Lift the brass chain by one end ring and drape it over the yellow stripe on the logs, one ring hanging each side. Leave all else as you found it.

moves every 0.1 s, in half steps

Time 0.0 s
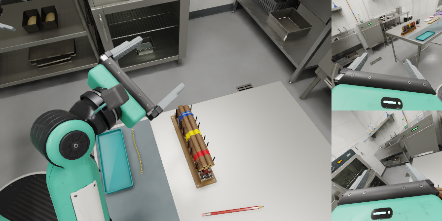C557 R496575326563511577566544439110e460643227 L366610425595525483473542413110e280672392

R496498498 L496498498
R494504500500502504500
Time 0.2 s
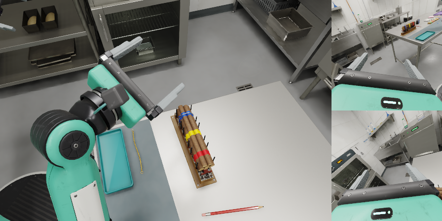C557 R496575326563512577566544439110e460643227 L366611425595525483473542413110e280672392

R491512501499508508490
R486532503499516519500
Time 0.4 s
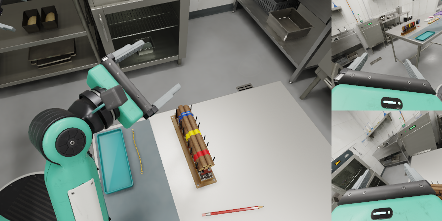C557 R496578326566515574561547436100e461643227 L366610425595525483473542413110e280672392

R478554506498526532493
R474566506497532538500
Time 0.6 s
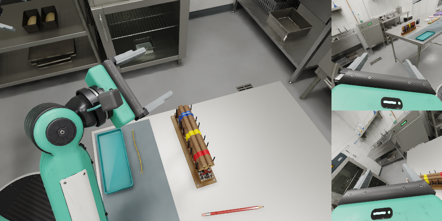C557 R493584327571524567548553430093e461640227 L366610425595525483473542413110e280672392

R472568506496534542492 L498498499
R472570506496534542500
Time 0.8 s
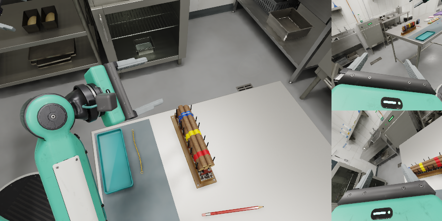C557 R490592327574536557530558424085e463636228 L366610425595525483473542413110e280672392

R472570506496532542493
R472570506496532542500
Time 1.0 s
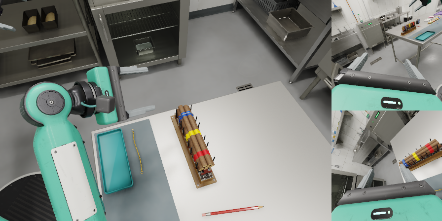C557 R488600328574548547511561421078e464630229 L366610425595525483473542413110e280672392

R472570506496534542493
R471570507498534542500
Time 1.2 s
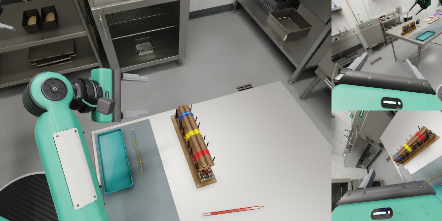C557 R485608329571560537492560420071e466623230 L366610425595525483473542413110e280672392

R472570506498532542492
R472570506496532542500
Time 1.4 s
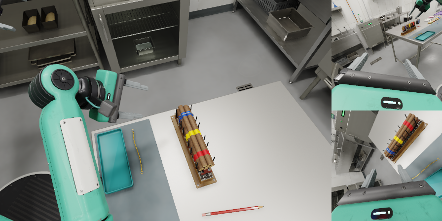C557 R482616330565571529473557422063e467617232 L366610425595525483473542413110e280672392

R472568506496532542493
R472568506498534542500
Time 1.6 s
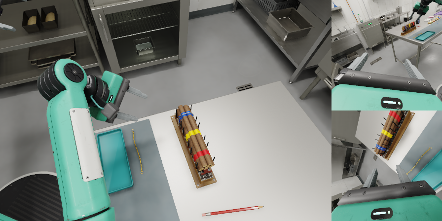C557 R479623331556580520455550426056e467611233 L366610425595525483473542413110e280672392

R472570506498534542493
R472568506496532542500
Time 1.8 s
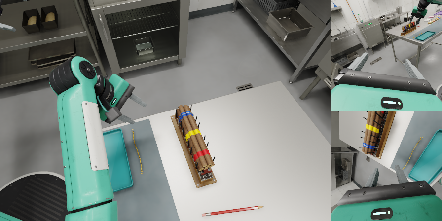C557 R477631332545588512439541432049e468607235 L366610425595525483473542413110e280672392

R472568506498532542492e504480521
R472568506498532542500
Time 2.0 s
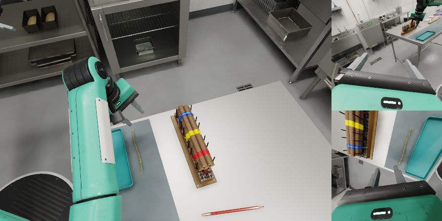C557 R474639332532595507425529440041e468604237 L366611425595525483473542413110e280672392

R472570506498532542495
R474562504497530538500
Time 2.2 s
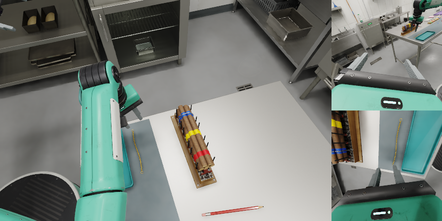C557 R471647333518598503415517450036e469603239 L366610425595525483473542413110e280672392

R477556503497528533500
R481542503497522527500
